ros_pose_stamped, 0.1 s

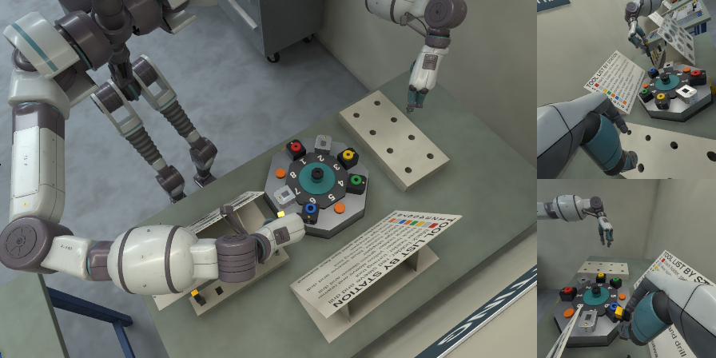R 762 -42 223, -36 26 -90, 53 85 3, 1, tips 21 43 153, 24 74 154, 9 55 79. L 773 506 232, 1 -1 -100, -50 86 -1, 24, tips 22 -27 153, 22 -89 155, 8 -54 92. Base. Camera 1031 -276 1164, -37 28 -89, 71 70 -7
right_pose: {position: {x: 0.7620, y: -0.0417, z: 0.2234}, orientation: {x: -0.264, y: -0.938, z: -0.078, w: 0.212}}
right_gripper: {position: 0.0014}
right_thumb: {thumb_x: 0.0214, thumb_y: 0.0432, thumb_z: 0.1528}
right_index: {index_x: 0.0239, index_y: 0.0745, index_z: 0.1544}
right_middle: {middle_x: 0.0089, middle_y: 0.0555, middle_z: 0.0794}
left_pose: {position: {x: 0.7732, y: 0.5064, z: 0.2323}, orientation: {x: -0.260, y: 0.965, z: -0.004, w: 0.002}}
left_gripper: {position: 0.0238}
left_thumb: {thumb_x: 0.0219, thumb_y: -0.0271, thumb_z: 0.1530}
left_index: {index_x: 0.0224, index_y: -0.0887, index_z: 0.1548}
left_middle: {middle_x: 0.0081, middle_y: -0.0539, middle_z: 0.0924}
base: {forward: 0.0000, left: 0.0000, turn_left: 0.000}

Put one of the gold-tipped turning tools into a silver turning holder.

right_pose: {position: {x: 0.7581, y: 0.0111, z: 0.2224}, orientation: {x: -0.304, y: -0.926, z: -0.093, w: 0.206}}
right_gripper: {position: 0.0000}
right_thumb: {thumb_x: 0.0236, thumb_y: 0.0533, thumb_z: 0.1498}
right_index: {index_x: 0.0258, index_y: 0.0642, index_z: 0.1508}
right_middle: {middle_x: 0.0089, middle_y: 0.0555, middle_z: 0.0793}
left_pose: {position: {x: 0.7730, y: 0.5065, z: 0.2328}, orientation: {x: -0.261, y: 0.965, z: -0.004, w: 0.002}}
left_thumb: {thumb_x: 0.0217, thumb_y: -0.0272, thumb_z: 0.1530}
left_index: {index_x: 0.0225, index_y: -0.0886, index_z: 0.1547}
left_middle: {middle_x: 0.0080, middle_y: -0.0539, middle_z: 0.0925}
base: {forward: 0.0001, left: 0.0000, turn_left: 0.000}
